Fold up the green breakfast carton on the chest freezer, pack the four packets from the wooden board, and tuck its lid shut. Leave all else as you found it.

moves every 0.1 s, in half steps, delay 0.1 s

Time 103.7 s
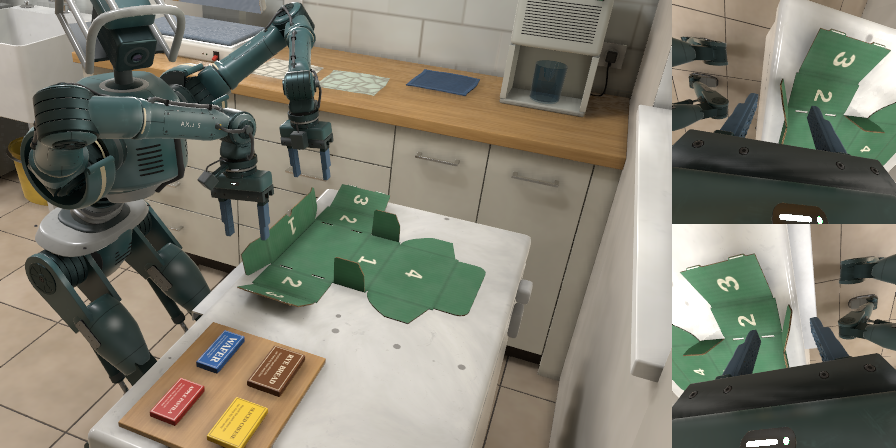C530 R469663519511599489407514535066e407591478 L498665588515599500590486459066e482594662

hold
R499502502
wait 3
R510522498497502495492 L514524499498502493492
R517542496495504488479 L528546497495506488479
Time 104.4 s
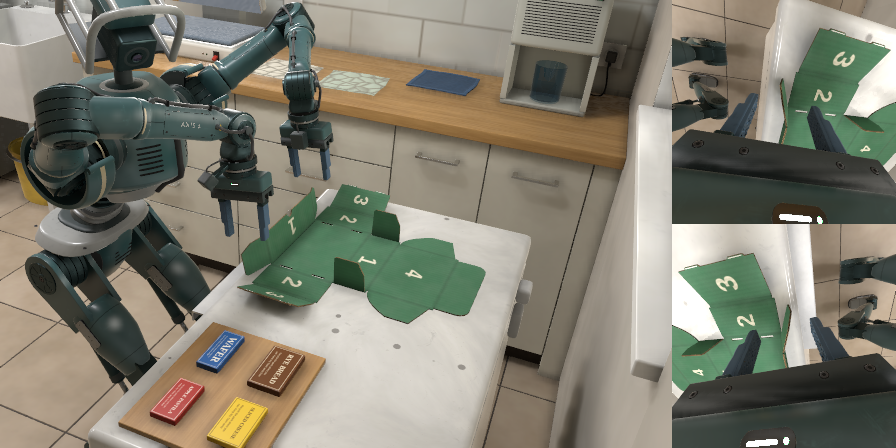C530 R469664519511599489407514535066e407591478 L498665588515599500590486459066e482594662

R517548496496504489500 L527550499496504489500
R511536496499502494480 L515536497497502495480
R507522495e510502503 L507522498
R507512495500500500483e506498505 L507512498500500500483
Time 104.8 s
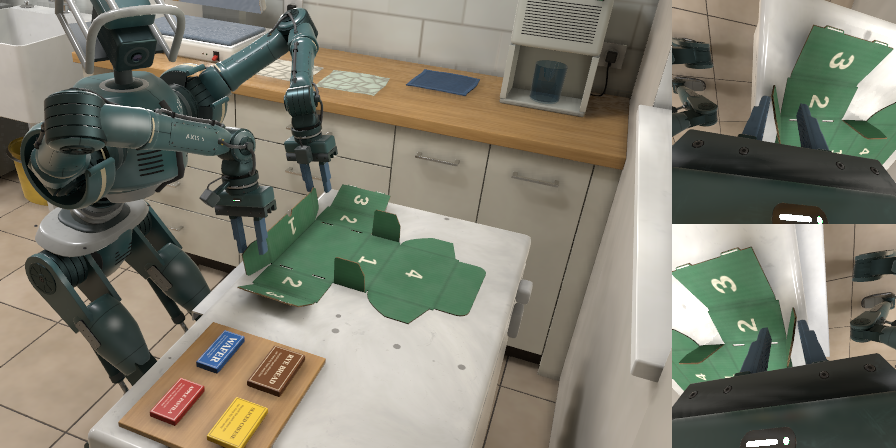C530 R472672518517598487409521537036e410593478 L502673588522598497588479457036e484597661

R507504498e505500504 L507502498
R504500498500500500477 L505500497500500500477
hold
hold
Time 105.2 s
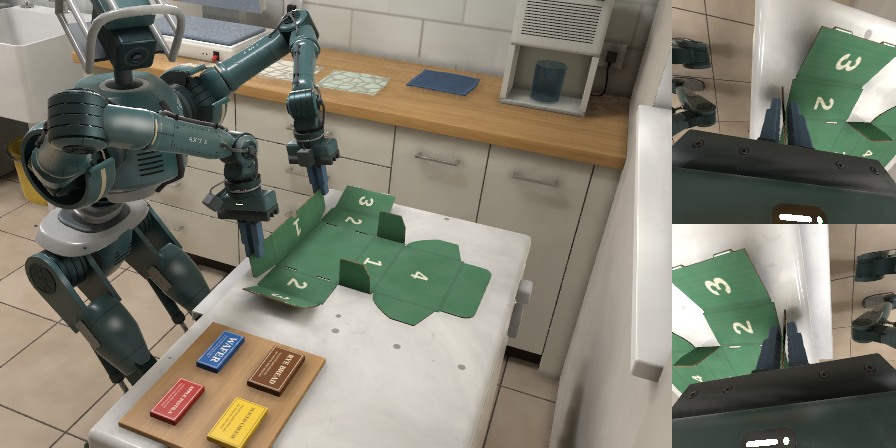C530 R473673517517598486409521537007e411593479 L504675587522598497588479457007e485598661

hold
R500504503499496502500 L498504499502502501500
R504504501497486503500 L503504497503514500500
R511502499495470503500 L508502494507530498500
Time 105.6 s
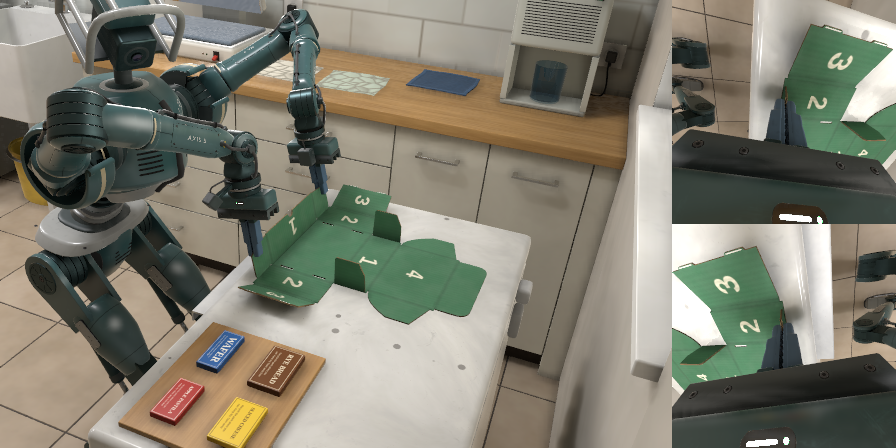C530 R474673517518597486409522536002e411592479 L504674587522597497588478457002e485598661

R521500499489444507500 L514500486513556497500e506502487
R531498500485422509500 L521498478518578494500e508504484
R537498505484406510500 L520498470519594492500e512508479
R540498512481400510500 L518498463520600491500e513510475
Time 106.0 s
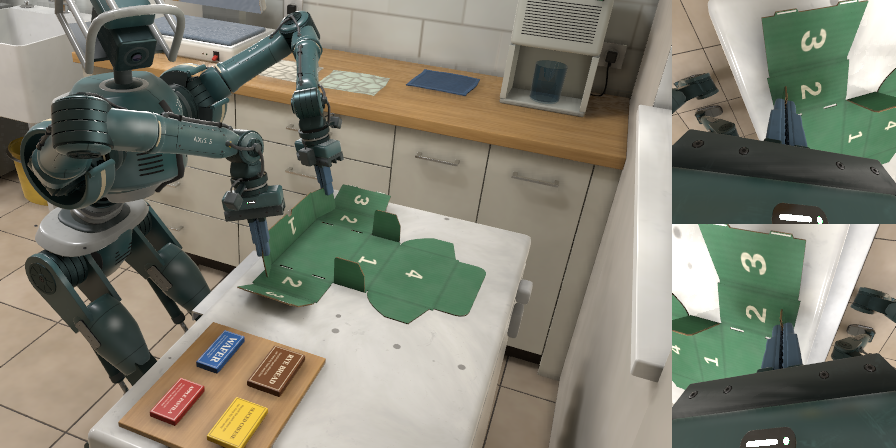C530 R479672516520597485402519492002e413594478 L508673584524597495560481422001e486599659

R538500521481400510500 L512500460520600491500e513508472
R535500526482400509500 L506500458520600491500e513510472
R530502533482398509500 L497502456522602489500e513510472
R525504536482400509500 L490504458522600489500e512510473
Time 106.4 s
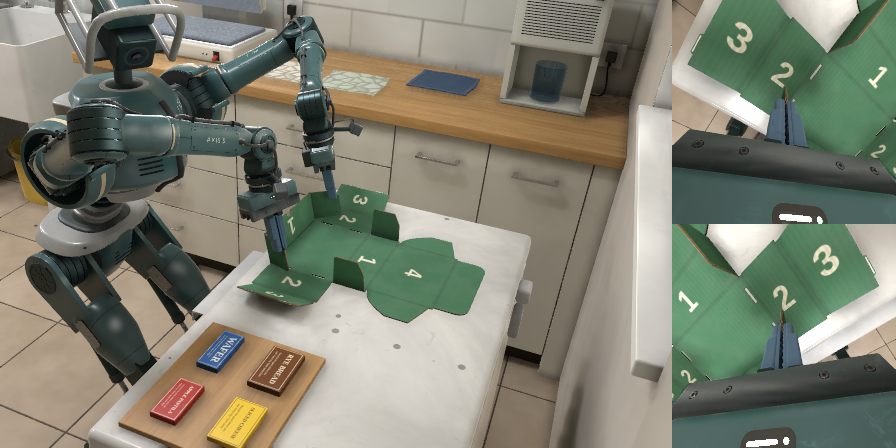C530 R486670520524596487431508428002e418597479 L510672576524597491493492401001e488600654

R518506538482402509500 L484506463519598490500e509508476
R511506540482404509500 L480506468519596490500e508508478
R504508539482408509500 L476508472519592490500e507508482
R500508534485420509500 L475508480516580493500e506508487
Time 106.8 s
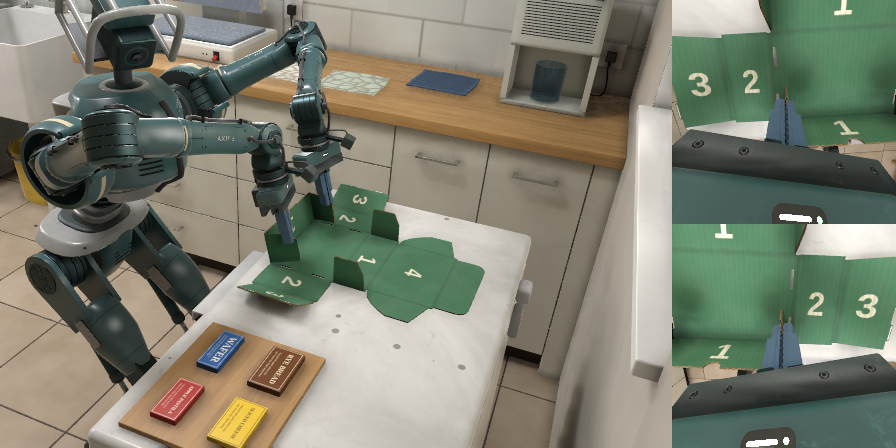C530 R489670528526596491493493400002e422600481 L507672568523596487431507428001e490602649

R499508520491450508500 L485508490509552495500
R499506507496480505500
hold
hold
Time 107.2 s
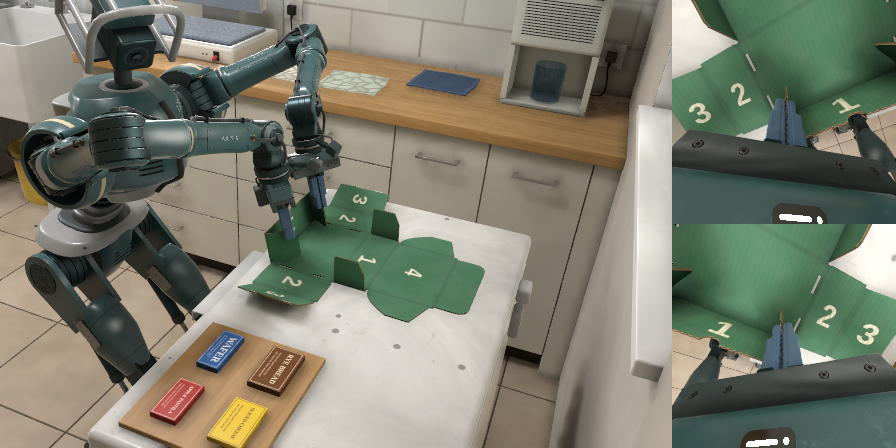C530 R489671531525596493523487403002e425602482 L504672566521597486413512452001e491603647

R501504486506530499500 L512504510494472501500
R502502473511562496500e491492495 L523502519489440504500
R498502465515584494500e484486494 L527502527484418507500
R492504462518590494510e481488492 L525504533481410508510
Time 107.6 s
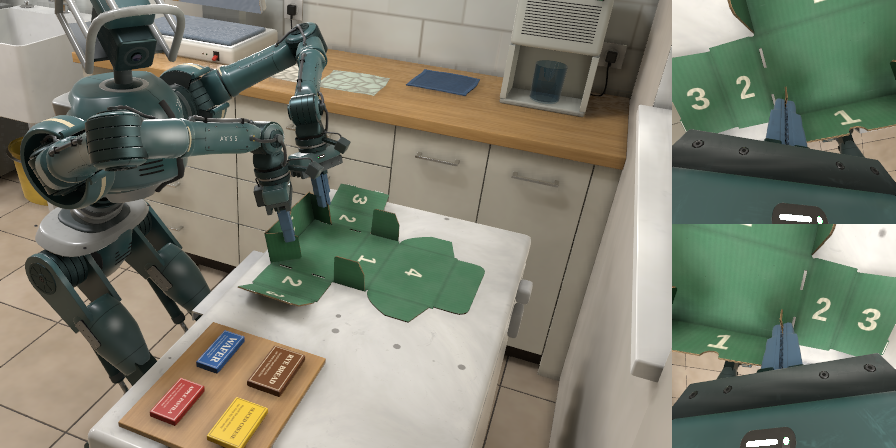C530 R490670528526596492495493400002e424601482 L506672568523597487429508430001e491603648

R486506463518590494508e479490491 L519504537482408506508
R483506468515586494520 L513502534482414506516
R482496478512566495500 L507496526488436505500e490488518
R486486489508544496527 L500488518492458504524
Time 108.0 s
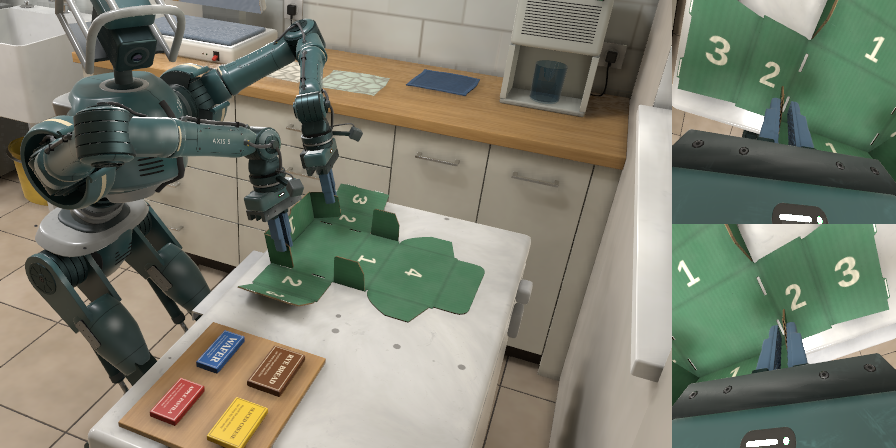C530 R487671521524596488438505422014e420599480 L510672575525596490484494401016e489602653

R487466497504522498500 L491466511496478502500
R486450504500502500521 L484450507500496500518
R484462513495474503500 L479462503506526499500
R485488519491450508517 L477488499511550499517
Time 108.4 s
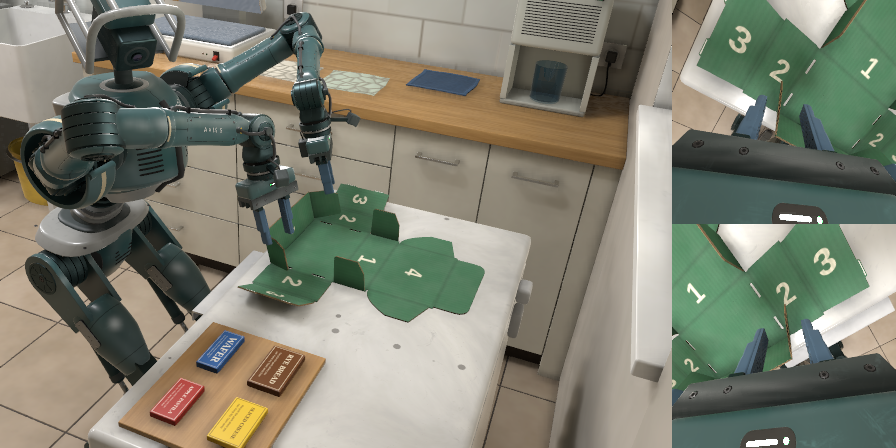C530 R484663521523596488430508429048e416596480 L508665577525596491495492400048e487598655

R487502523490436510500e503504500 L477504497517564498500e503504500
R485502521488430511518e503504500 L474504494517570498519e503502497
R484502523488428511500e506506499 L471502494517572498500e503502497
R484504523488430511514e508508499 L473502496515570497514e504506498
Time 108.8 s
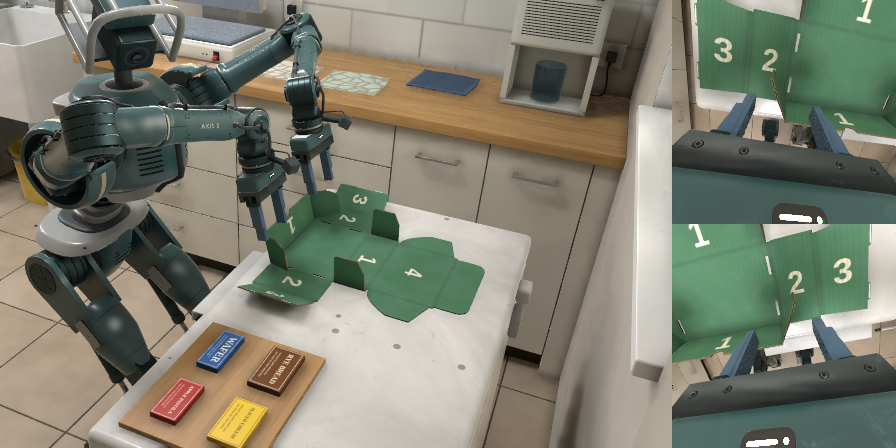C530 R481663525522597490469497405075e416596479 L502665576522597491450503413075e487599656

R488504521490438510500e507508501 L477502497514562499500e507506495
R489502517491448508500e507506501 L480502499513552497500e504504495
R492500509496470505500 L488502498508530499500
R497500503499488502500 L496502499503512500500
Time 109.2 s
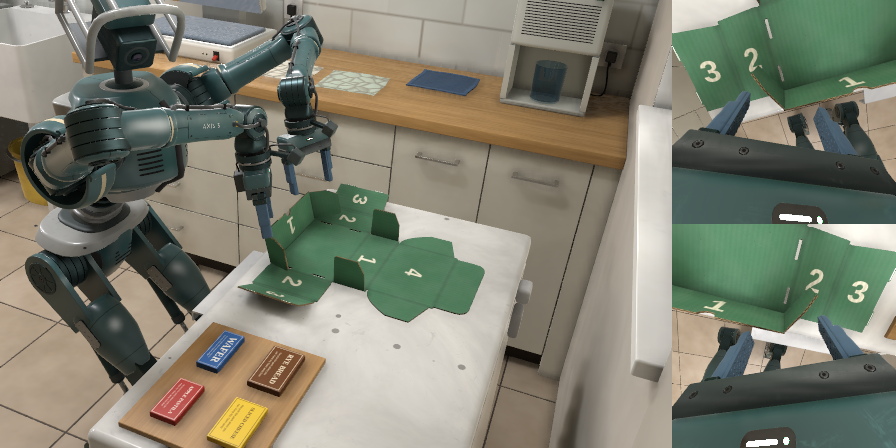C530 R478664529519598491510489401085e417598479 L498665576520598491420511441084e488600655

hold
hold
R502524501498504496497 L501522498498498496497
R503546503498506493500 L503544497497496495500
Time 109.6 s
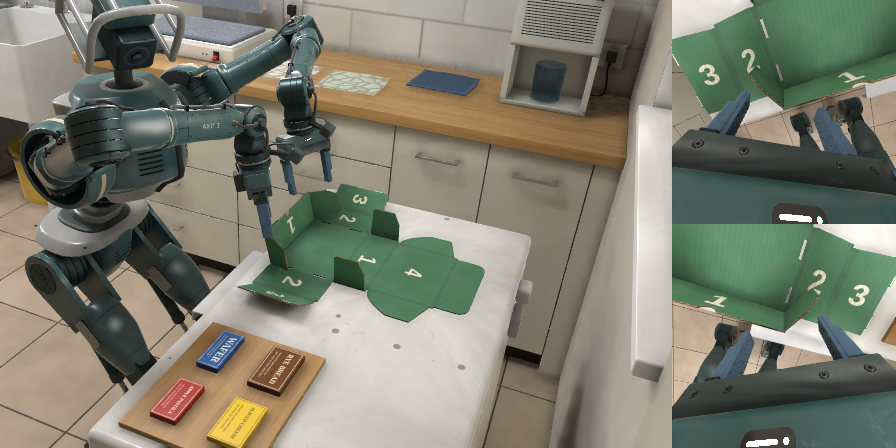C530 R478664529520598492512489401085e418598479 L498665576520598491419511443084e488600655

R503548503499504494490 L504548498497498495489
R506532499500498497479 L505532497500502497478
R507516501497486500500 L504516495504514498500
R509504502493470502484e508500506 L503504490507528498484
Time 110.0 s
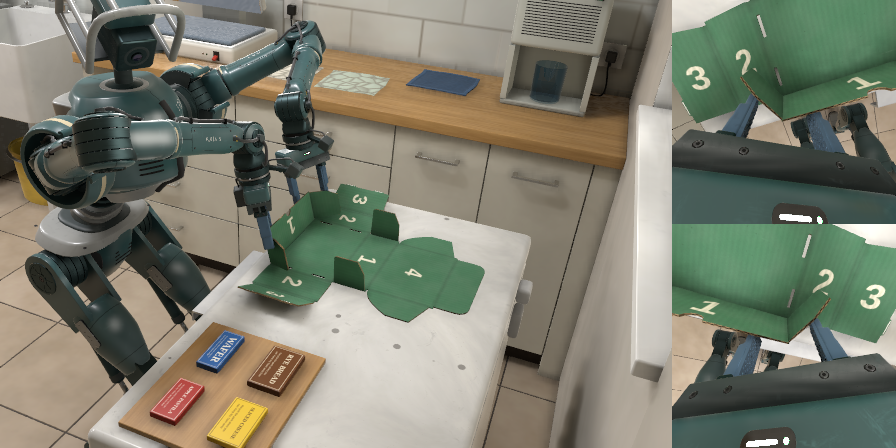C530 R479672530523597490511488401061e420601479 L498674575523597491419513443059e490603654

R511498509489454504500e509500508 L502500488509544495500
R511498512488442505483e512504507 L499498486512556495484e501498486
R509500515486440507500e514506509 L494500485514560493500e500496484
R504500514486442507483e512504507 L491500485514558493483
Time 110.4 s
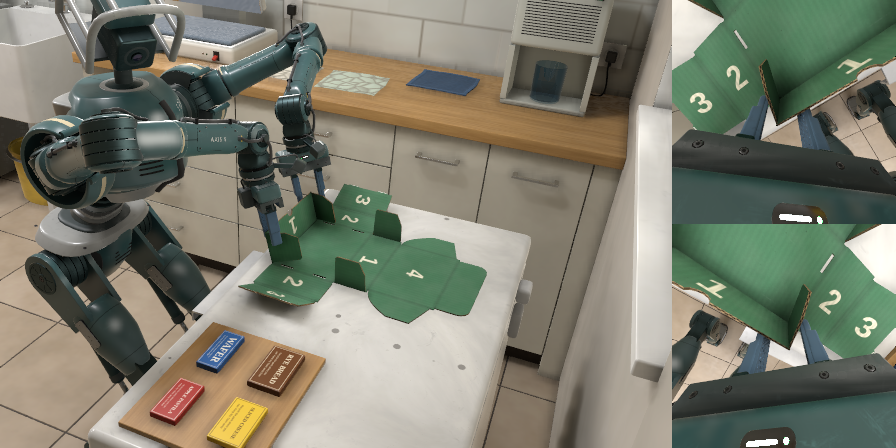C530 R481672531523597491545481413036e422601480 L499674573522597490405519474035e490603652

R501502514488444505500e509504505 L490502490512554495500
R500502513489446504490 L491502492512550495485
R495502512489452504489 L489502494511546496500
R494502511492458504500 L490500497509540495496
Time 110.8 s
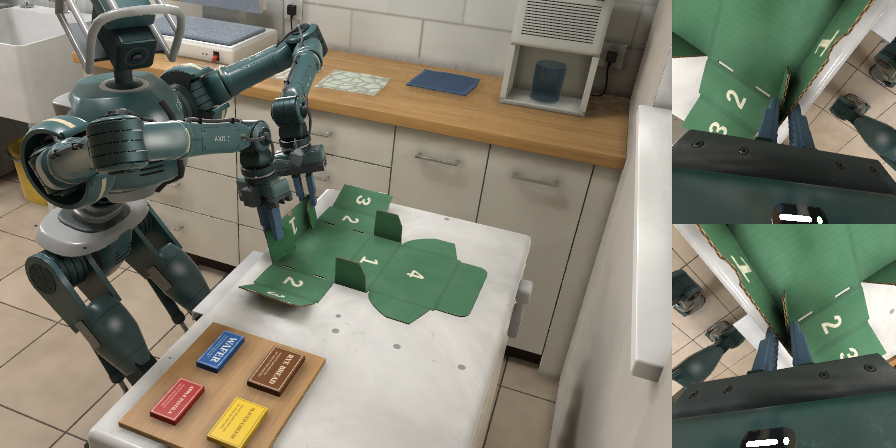C530 R481673534523597490575476438013e424602481 L497674571523597490404524513011e491603649

R495502506492466504500 L492502501508532496500
R495502503495476503496 L494502501505524497497
R497500503497488500500 L497502500503512500500
R499500502500496500500
